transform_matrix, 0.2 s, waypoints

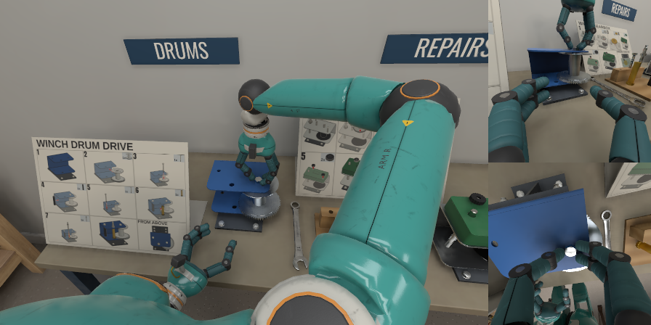R 504 -240 141, 0 0 -100, -37 -93 0, 15, tips 0 -16 144, 12 17 145, -12 16 145. L 375 -122 76, 79 -61 0, -61 -79 -1, 62, tips 0 40 146, 12 -39 147, -12 -39 147. Base. Camera -11 -182 648, 75 -4 -66, -10 -99 -6
right matrix: 0.929 -0.371 -0.003 0.504 -0.371 -0.929 0.003 -0.240 -0.004 -0.001 -1.000 0.141; gripper: 0.015; thumb: 0.000 -0.016 0.144; index: 0.012 0.017 0.145; middle: -0.012 0.016 0.145
left matrix: -0.003 -0.608 0.794 0.375 -0.008 -0.794 -0.608 -0.122 1.000 -0.009 -0.003 0.076; gripper: 0.062; thumb: 0.000 0.040 0.146; index: 0.012 -0.039 0.147; middle: -0.012 -0.039 0.147
base: 0.000 0.000 0.000

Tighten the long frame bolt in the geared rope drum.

right matrix: 0.926 -0.377 -0.005 0.505 -0.376 -0.926 0.002 -0.240 -0.006 0.000 -1.000 0.138; gripper: 0.003; thumb: 0.000 -0.009 0.142; index: 0.012 0.012 0.144; middle: -0.012 0.011 0.144
left matrix: -0.003 -0.608 0.794 0.375 -0.008 -0.794 -0.608 -0.123 1.000 -0.009 -0.002 0.075; gripper: 0.063; thumb: 0.000 0.041 0.146
base: 0.001 0.000 0.001
